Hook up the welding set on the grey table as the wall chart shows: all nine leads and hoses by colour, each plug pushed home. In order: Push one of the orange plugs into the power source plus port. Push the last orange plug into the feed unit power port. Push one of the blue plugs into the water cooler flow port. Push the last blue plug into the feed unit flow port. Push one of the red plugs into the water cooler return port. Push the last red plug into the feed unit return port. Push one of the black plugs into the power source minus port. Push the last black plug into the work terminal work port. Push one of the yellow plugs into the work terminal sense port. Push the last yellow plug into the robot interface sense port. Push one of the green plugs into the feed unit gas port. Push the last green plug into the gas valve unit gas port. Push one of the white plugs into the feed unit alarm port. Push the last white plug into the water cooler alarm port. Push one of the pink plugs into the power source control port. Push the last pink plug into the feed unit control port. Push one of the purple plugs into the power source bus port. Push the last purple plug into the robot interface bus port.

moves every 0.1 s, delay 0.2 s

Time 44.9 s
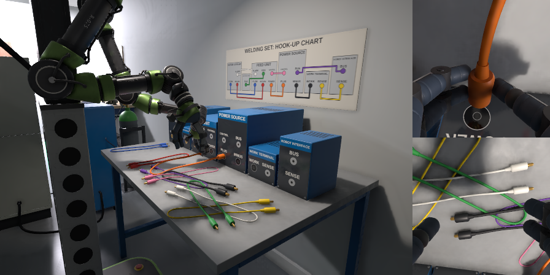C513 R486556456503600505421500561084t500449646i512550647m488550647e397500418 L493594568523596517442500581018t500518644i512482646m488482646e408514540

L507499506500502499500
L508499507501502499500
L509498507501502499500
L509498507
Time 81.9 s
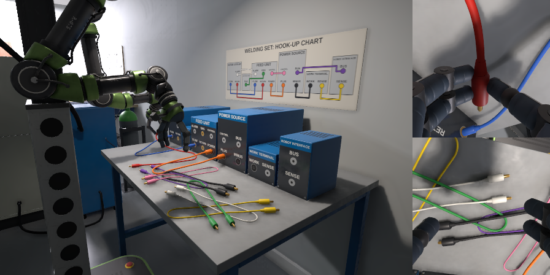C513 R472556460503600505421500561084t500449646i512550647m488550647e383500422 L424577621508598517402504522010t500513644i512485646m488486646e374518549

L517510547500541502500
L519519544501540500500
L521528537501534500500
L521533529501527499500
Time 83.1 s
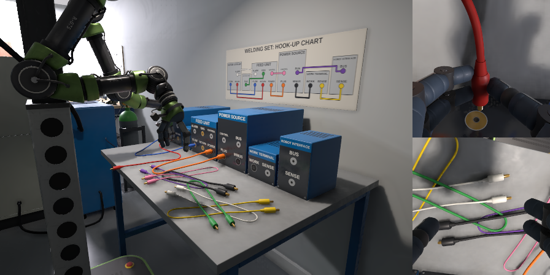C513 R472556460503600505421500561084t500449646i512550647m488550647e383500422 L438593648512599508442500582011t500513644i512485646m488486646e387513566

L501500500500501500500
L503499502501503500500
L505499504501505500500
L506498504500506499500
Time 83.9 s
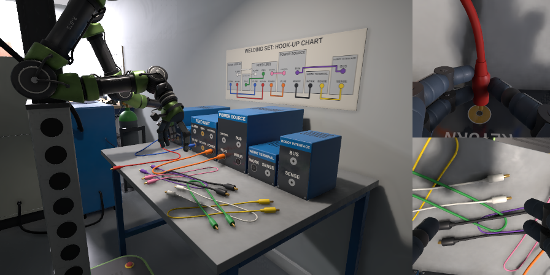C513 R472556460503600505421500561084t500449646i512550647m488550647e383500422 L441593650513599508448500586011t500514645i512485646m488487646e389512568

L509498506t500483492i500516493m500515494
L508498506t500484493i500515494m500514494
L510497507t500482492i500517493m500516493
L510498507t500479490i500519492m500518492
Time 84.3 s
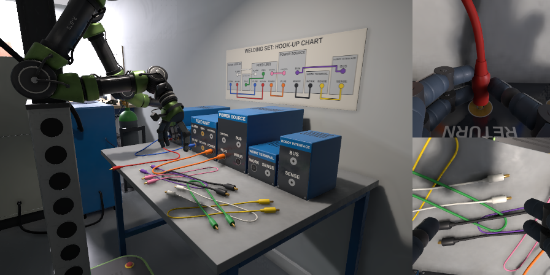C513 R472556460503600505421500561084t500449646i512550647m488550647e383500422 L443593651512599508449500586011t500514645i512485646m488487646e392510571

L510497507t500477488i500521490m500520491
L510497507
L509497507501500498500
L507499505
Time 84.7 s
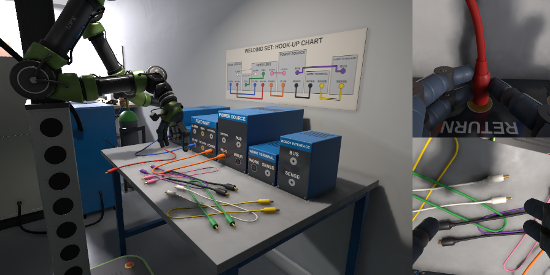C513 R471556460504600505421500561084t500449646i512550647m488550647e383500422 L445593653512599507449500586011t500513644i512485646m488487646e394509573

L507498505
Lt500476487i500519492
L505498503
L501498501
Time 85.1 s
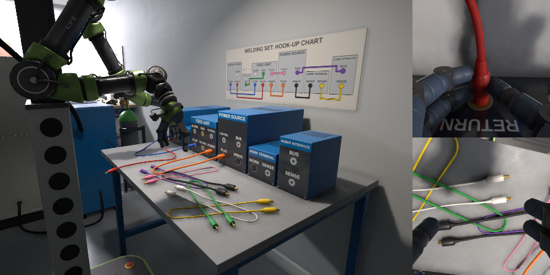C513 R471556460504600505421500561084t500449646i512550647m488550647e383500422 L445593653512599507449500586010t500513644i512485646m488486646e394509573

L499498499
L497498498
hold
L498499498
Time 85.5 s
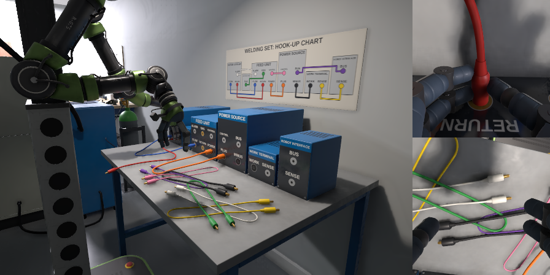C513 R472556460503600505421500561084t500449646i512550647m488550647e383500422 L445593653513599508449500586010t500513644i512485646m488486646e393510572

hold
Lt500478489i500517493m500518492
Lt500482492i500514495m500515494
Lt500480490i500516494m500517493
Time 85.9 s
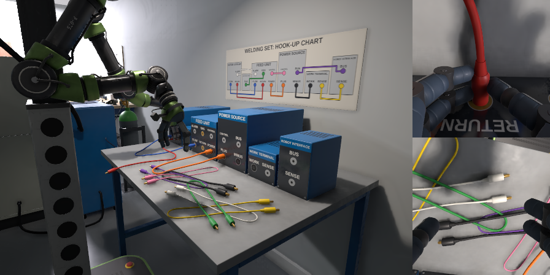C513 R472556460503600505421500561084t500449646i512550647m488550647e383500422 L445593652513599508449500586011t500513644i512485646m488486646e392510571

L498499498t500483492i500513495m500514494
Lt500494497i500505498m500505498
Lt500501500i500499500m500499500
Lt500502500i500498500m500498500
Lt500503500i500497500m500497500
Lt500504500i500496500m500496500
Lt500509500i500493500m500492500
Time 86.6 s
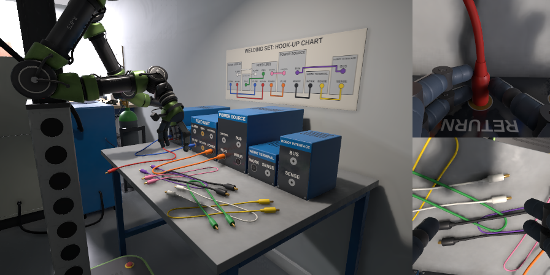C513 R472556460503600505421500561084t500449646i512550647m488550647e383499422 L444593652513599508449500586015t500516645i512483646m488484647e392510571

Lt500508501
Lm500495500
hold
Lt500501500
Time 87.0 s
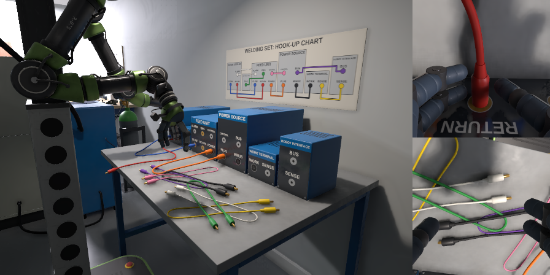C513 R472556460503600505421500561084t500449646i512550647m488550647e383500422 L444593652513599508449500586030t500524645i512476646m488477647e392510571

Lt500501500m500499500
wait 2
L498497498
L491486492
L483473484500499500500
L476462473500492500500
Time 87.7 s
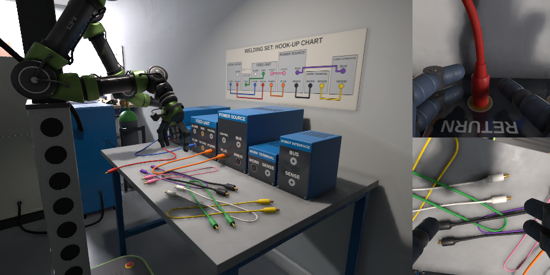C513 R472556460503600505421500561084t500449646i512550647m488550647e383500422 L444593652513599508449500586033t500526645i512476646m488475647e391511570

L474458463499483501500
L475460454498473501500
L479464448497466501500
L482471445497462500500
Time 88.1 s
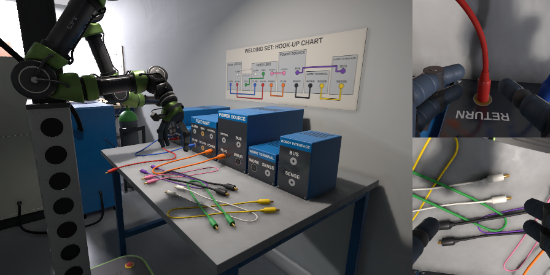C513 R472556460503600505421500561084t500449646i512550647m488550647e383500422 L436580642512599509439500579033t500526645i512476646m488475647e382516558

L485477443498461499500
L485483441501464493500
L485488438505467485500
L484493438507468479500
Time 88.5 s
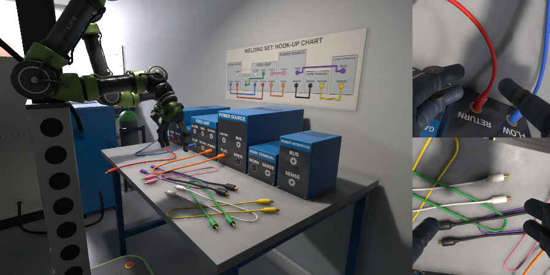C513 R472556460503600505421500561084t500449646i512550647m488550647e383500422 L430570624509599512411502545033t500526645i512476646m488475647e375518550

L485496441505467475500
L487498447501466475500
L489500453496465476500
L492501459492464479500
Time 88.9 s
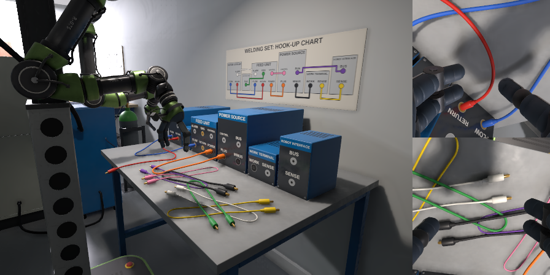C513 R472556460503600505421500561084t500449646i512550647m488550647e383500422 L426568603526593526403524509033t500526645i512476646m488475647e357517535

L493501463490465482500
L494501467488466485500
L494501468486466487500
L494500469484466490500
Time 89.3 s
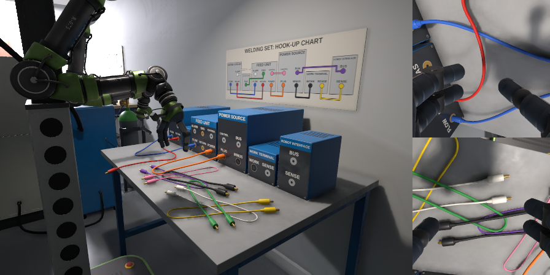C513 R472556460503600505421500561084t500449646i512550647m488550647e383500422 L423568589535588533417546468033t500526645i512476646m488475647e346515528

L494500468483466492500
L492502466482466495500
L490503464480465498500
L485506461479464503500
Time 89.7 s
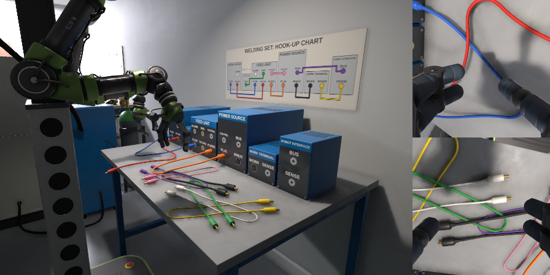C513 R472556460503600505421500561084t500449646i512550647m488550647e383500422 L421568578533589531444545430033t500526645i512476646m488475647e341513525

L480509459479463508500
L473514458480464514500
L467518459482465516500
L463521460487465512500
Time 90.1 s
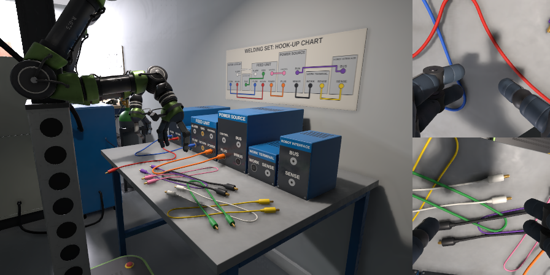C513 R472556460503600505421500561084t500449646i512550647m488550647e383500422 L415570564517596520480523405033t500526645i512476646m488475647e337511523

L460523462493463505500
L457526464498461501500
L456529466501461499500
L458531471502465498500
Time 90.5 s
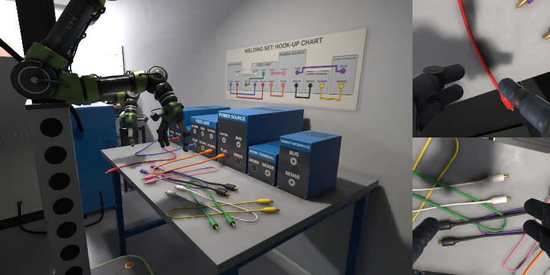C513 R472556460503600505421500561084t500449646i512550647m488550647e383500422 L402578550498600509521509403033t500526645i512476646m488475647e325504517

L462532477502470498500
L468529484502477498500
L475524489501484499500
L485515494501491499500
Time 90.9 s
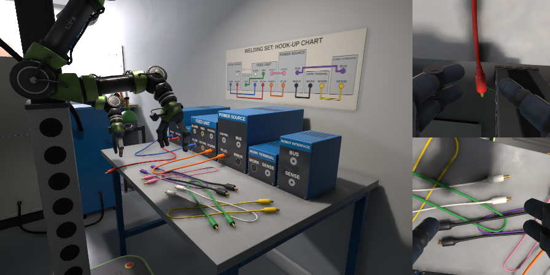C513 R471556460504600505421500561084t500449646i512550647m488550647e383500422 L388589540496599509558510420033t500526645i512476646m488475647e310493515

hold
hold
hold
L500500500
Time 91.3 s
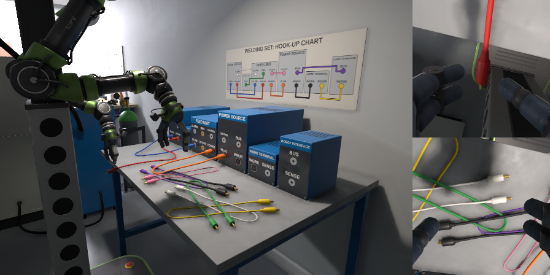C513 R471556460504600505421500561084t500449646i512550647m488550647e383500422 L383594538496599510567510427033t500526645i512476646m488475647e306491517

hold
L500505500499501500500t500499500m500501500
L499515500t500492498i500505499m500506498
L499524501499502501500t500497500i500502501m500503500
L499528501t500494498i500504499m500505499
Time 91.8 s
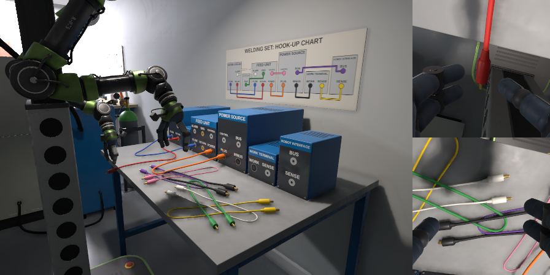C513 R471556460504600505421500561084t500449646i512550647m488550647e383500422 L383595538496599509567510426033t500525645i512476646m488475647e309492513

L500527501t500486495i500511497m500511497
L500524500t500498500i500502500m500501500
L500517500t500495499i500505499m500505499
Lt500509503i500495502m500494502
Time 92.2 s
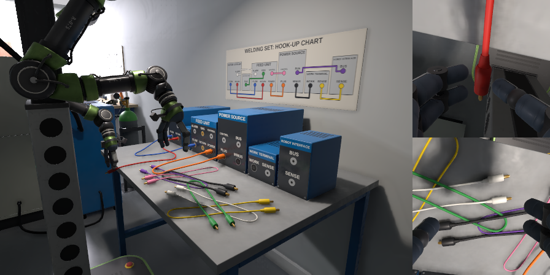C513 R472556460503600505421500561084t500449646i512550647m488550647e383500422 L382604538495599509566510425013t500514642i512483644m488484644e314496512

L500503501
hold
Lt500503501m500498501
hold
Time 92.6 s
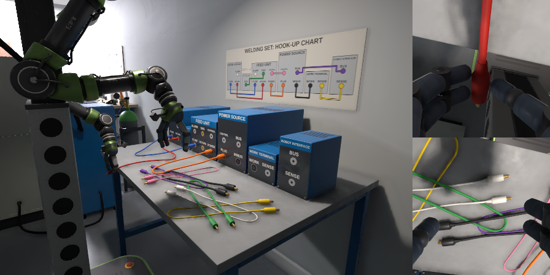C513 R471556460504600505421500561084t500449646i512550647m488550647e383500422 L382607538495599509566510425023t500521645i512480646m488480646e315497512

Lt500497500i500504500m500504500
Lt500496500m500505500
Lt500496500i500505500m500505500
Lt500496500i500505500m500505500
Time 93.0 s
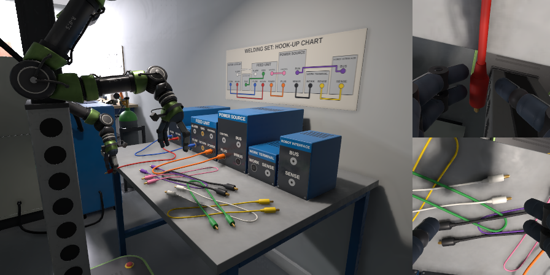C513 R472556460503600505421500561084t500449646i512550647m488550647e383500422 L382607538495599509565510425023t500521645i512481646m488481647e315497512

Lt500496500i500505500m500505500
Lt500496500i500505500m500505500
Lt500496499i500503499m500504499
Lt500486494i500511495m500511495
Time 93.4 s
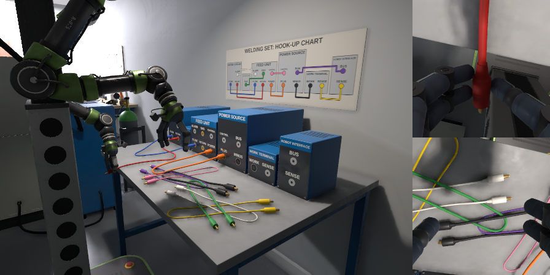C513 R471556460504600505421500561084t500449646i512550647m488550647e383500422 L382607538495599509565510425015t500517646i512485647m488486647e315497512

Lt500477488i500518491m500518491
Lt500474486i500520490m500520490
Li500520491
Lm500521491
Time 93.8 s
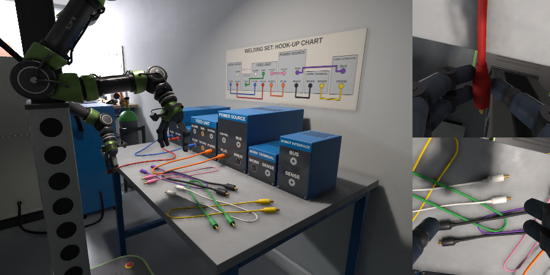C513 R471556460504600505421500561084t500449646i512550647m488550647e383500422 L382607538495599509565510425011t500515644i512487646m488487646e315497512

hold
Lt500476488
hold
hold
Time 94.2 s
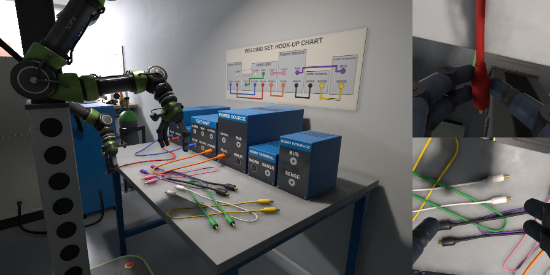C513 R471556460504600505421500561084t500449646i512550647m488550647e383500422 L382607538495599509565510425010t500514644i512487646m488487646e315497512

L510490507499505500500
L521480514499511500500
L531470521499521501500
L536466524498530501500
L538466527498537502500
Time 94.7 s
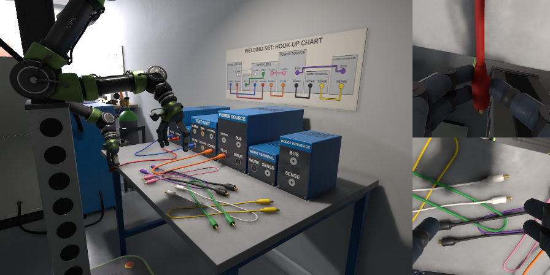C513 R471556460504600505421500561084t500449646i512550647m488550647e383500422 L386603541496600509559509420010t500514644i512487646m488487646e320499510

L537468529498540502500
L536472530498542503500
L534477532499543502500
L533481534504543498500
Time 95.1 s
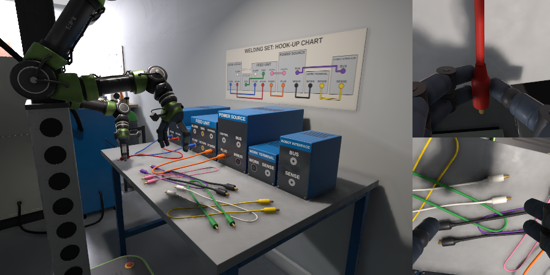C513 R472556460503600505421500561084t500449646i512550647m488550647e383500422 L399592550498600508520508402010t500514644i512487646m488487646e331508518

L532486535509542494500
L530490534512541491500
L528493533514541491500
L527495530514541494500
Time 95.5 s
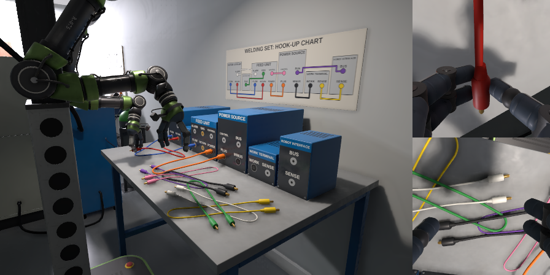C513 R472556460503600505421500561084t500449646i512550647m488550647e383500422 L410586562507599513469515406010t500514644i512487646m488487646e341513526

L528497527513542497500
L529498522512542500500
L531499518511541502500
L533500514510541504500
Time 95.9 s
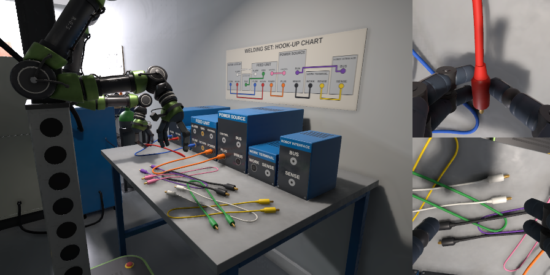C513 R472556460503600505421500561084t500449646i512550647m488550647e383500422 L420584573523595521430531436010t500514644i512487646m488487647e346515531

L534501511509541506500
L537502508508541509500
L540502505507541511500t500477488i500521490m500521489
L544503503506540514500
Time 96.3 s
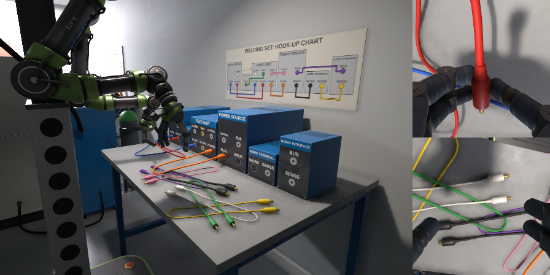C513 R472556460503600505421500561084t500449646i512550647m488550647e383500422 L432584578528594519407532481010t500514644i512487646m488487647e355517538

L548504502504540516500
L552504502503539518500
L556505502502537519500
L557506503503538514500
